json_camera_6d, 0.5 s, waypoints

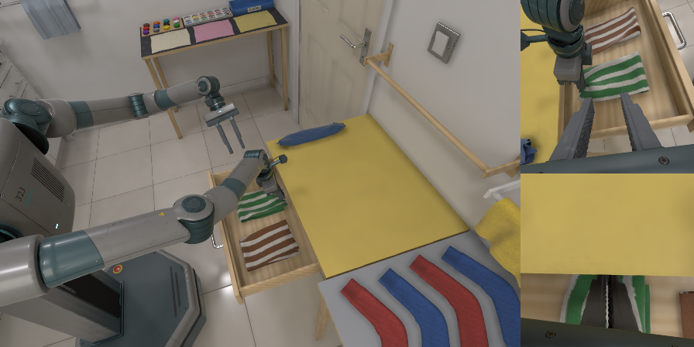R 86 90 1180, 40 52 75, 17 77 -62, 4. L -92 -99 1126, 41 90 15, -91 40 6, 39. Base. Camera 1641, -9 -63 -77
{"right": {"position": [0.086, 0.090, 1.180], "rotation": [0.902, -0.374, -0.215, 0.169, 0.766, -0.620], "gripper": 0.004}, "left": {"position": [-0.092, -0.099, 1.126], "rotation": [0.012, 0.164, -0.986, -0.914, 0.402, 0.056], "gripper": 0.039}, "base": [0.000, 0.000, 0.000]}

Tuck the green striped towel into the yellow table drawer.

{"right": {"position": [0.081, 0.086, 1.173], "rotation": [0.886, -0.409, -0.217, 0.196, 0.756, -0.625], "gripper": 0.006}, "left": {"position": [-0.091, -0.098, 1.127], "rotation": [0.012, 0.164, -0.986, -0.914, 0.401, 0.056], "gripper": 0.039}, "base": [0.000, 0.000, 0.000]}
